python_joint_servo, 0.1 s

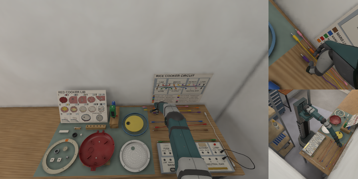R joints -3 92 41 10 -8, 794 50 30, 1 -8 -100, 99 16 0, 13, tips 18 27 106, 17 66 108, 7 44 74. Torso joints 818. Base. Camera 23 182 977, 74 8 -66, 10 -99 0
arm.servo_j([-0.053, 1.601, 0.723, 0.170, -0.132])
arm.gripper.move(0.013)
arm.move_thumb(0.018, 0.027, 0.106)
arm.move_index(0.017, 0.066, 0.108)
arm.move_middle(0.007, 0.044, 0.074)
torso.move(0.818)
base.move(0.000, 0.000, 0.000)

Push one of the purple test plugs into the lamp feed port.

arm.servo_j([-0.064, 1.686, 0.619, 0.189, -0.119])
arm.move_thumb(0.018, 0.028, 0.107)
arm.move_index(0.018, 0.067, 0.108)
